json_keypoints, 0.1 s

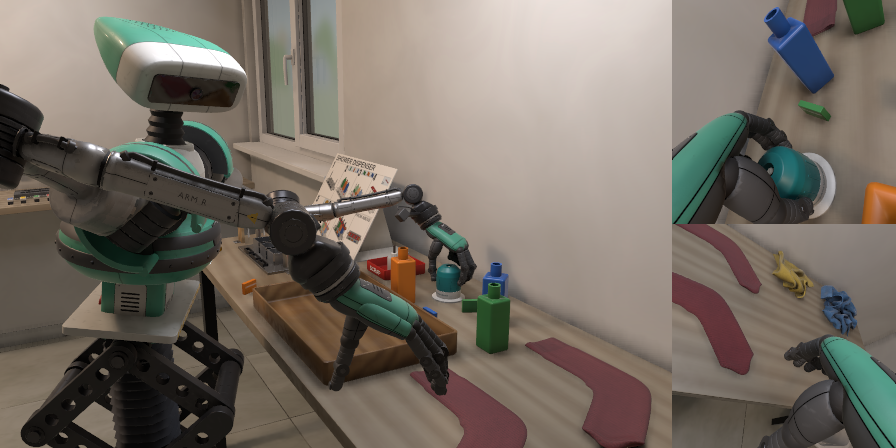R 386 -460 196, 0 0 -100, 100 0 0, 96, tips 15 -12 123, 21 106 124, 4 106 125, -13 107 122, -28 104 102. L 649 284 53, 1 1 -100, -81 58 0, 54, tips 20 -10 124, 24 -78 125, 6 -79 124, -10 -43 56, -22 -42 51. Base. Camera 292 -1121 556, 6 97 -25, 100 -6 -2
{"right": {"points": [385.6, -460.0, 315.8, 327.6, -460.0, 195.8, 443.6, -460.0, 195.7], "thumb": [14.9, -12.0, 123.1], "index": [21.1, 105.6, 124.2], "middle": [3.9, 106.3, 125.3], "ring": [-12.5, 106.7, 121.6], "little": [-28.2, 104.3, 102.2]}, "left": {"points": [648.0, 282.9, 172.6, 618.7, 305.0, 52.5, 678.7, 262.3, 52.6], "thumb": [20.4, -9.8, 124.5], "index": [23.9, -78.1, 125.0], "middle": [5.7, -78.9, 124.4], "ring": [-10.0, -43.0, 55.5], "little": [-21.8, -41.7, 50.5]}, "base": [0.0, 0.0, 0.000]}

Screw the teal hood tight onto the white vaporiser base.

{"right": {"points": [385.2, -460.0, 315.6, 327.2, -459.9, 195.6, 443.2, -460.0, 195.6]}, "left": {"points": [647.8, 283.1, 173.4, 617.4, 305.9, 53.4, 679.3, 261.8, 53.4], "thumb": [20.5, -8.0, 124.5], "index": [23.3, -79.5, 125.0], "middle": [5.6, -80.4, 124.4], "ring": [-10.1, -43.2, 55.3], "little": [-21.2, -40.8, 51.1]}, "base": [-0.1, 0.0, 0.000]}
